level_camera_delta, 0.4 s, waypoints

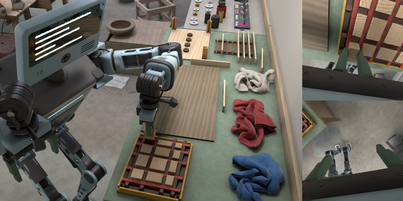R -308 658 566, 0 100 0, -60 0 -80, 110. L -9 830 866, 1 100 0, -24 0 -97, 23. Base. Camera 930, 0 62 78, 100 1 0

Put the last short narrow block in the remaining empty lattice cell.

R500500500 L498515497500500500477 B500500500
